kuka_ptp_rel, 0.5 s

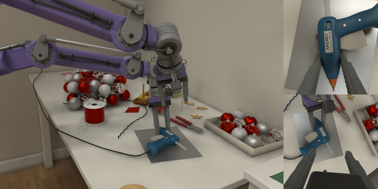R joints 18 23 102 31 66 -87, 590 -272 210, 42 32 -85, 82 -53 21, 60. L joints -19 68 92 16 77 107, 644 -147 30, -1 -34 -94, -100 -2 2, 38. Torso joints 276. Camera 109 -889 496, 47 82 -33, 87 -49 3

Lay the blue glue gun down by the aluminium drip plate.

R: PTP_REL {A1 -0.01, A2 0.14, A3 -0.03, A4 -0.02, A5 0.01, A6 0.03}
L: PTP_REL {A1 -0.06, A2 0.62, A3 0.36, A4 -0.31, A5 -0.04, A6 0.03}
L: GRIP(63.6)
